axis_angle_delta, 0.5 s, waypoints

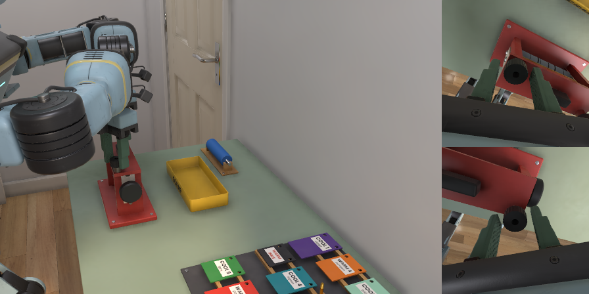R 420 -38 954, 0 0 -100, 72 -70 0, 41. L 418 122 955, 0 0 -100, 47 -88 0, 41. Base. Camera 564 -938 1381, 9 91 -41, 100 -10 0

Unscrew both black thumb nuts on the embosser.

right position: 0.0 0.0 0.1; rotation: 0.00 0.00 -1.00 63.4
left position: 0.0 0.0 0.0; rotation: 0.00 0.00 -1.00 63.0
base: 0.0 0.0 0.0
